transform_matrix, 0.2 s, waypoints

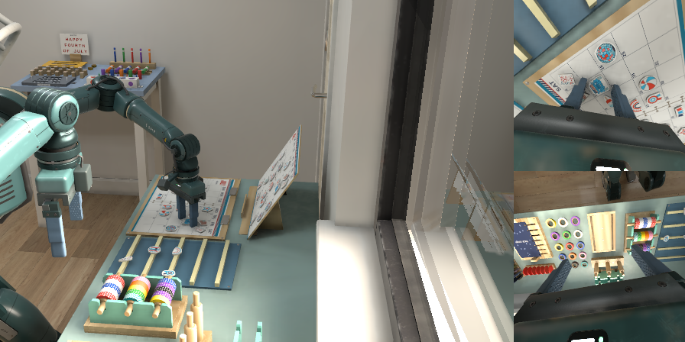R 315 -284 295, 0 0 -100, 0 100 0, 110. L 471 290 4, 0 0 -100, -60 80 0, 46. Base. Camera 576 -1168 795, 5 91 -41, 100 -5 2
right matrix: -1.000 0.000 0.000 0.315 0.000 1.000 0.000 -0.284 0.000 0.000 -1.000 0.295; gripper: 0.110
left matrix: -0.796 -0.605 -0.002 0.471 -0.605 0.796 0.004 0.290 -0.001 0.004 -1.000 0.004; gripper: 0.046
base: 0.000 0.000 0.000

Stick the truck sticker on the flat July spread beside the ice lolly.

left matrix: -0.794 -0.608 0.002 0.471 -0.608 0.794 0.000 0.290 -0.001 -0.001 -1.000 0.004; gripper: 0.043
